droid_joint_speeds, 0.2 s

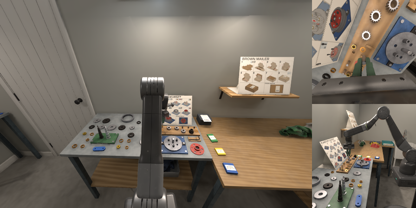R joints 7 47 67 0 66 58, 643 -132 976, 1 0 -100, -91 -42 -1, 11. Torso joints 484. Base. Camera -77 -8 1553, 87 -8 -49, -9 -100 0

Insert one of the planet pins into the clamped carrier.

[0.27, -0.36, 0.61, 0.00, -0.25, -0.27, 1.00, 0.000, 0.000, 0.000, 0.00]
